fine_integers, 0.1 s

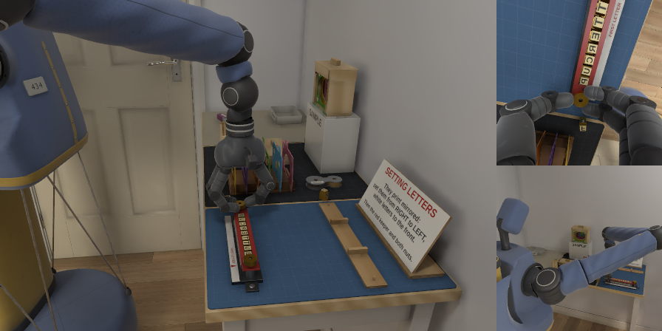R 725 -269 40, 1 -2 -100, -94 -34 0, 13, tips 0 -20 159, 15 16 160, -15 16 160. Base. Camera 792 -1012 481, -6 91 -41, 100 7 0
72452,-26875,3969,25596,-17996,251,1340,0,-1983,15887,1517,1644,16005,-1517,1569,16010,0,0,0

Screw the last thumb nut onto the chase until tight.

72427,-26995,3908,21161,-23017,177,0,0,-1685,15789,1517,1509,16002,-1517,1224,15843,-4,-4,-1
